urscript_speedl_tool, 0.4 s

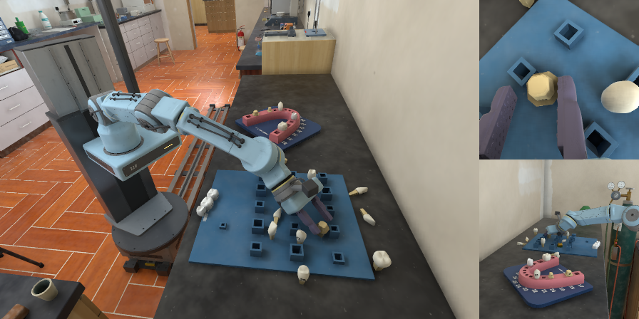R 142 449 329, 56 57 -60, -73 0 -68, 38. Camera 491, -4 61 79, 100 6 0

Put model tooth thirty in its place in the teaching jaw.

speedl(in_tool([-0.001, -0.001, 0.001, 0.00, 0.00, 0.00]), a=5)
rq_move(251)
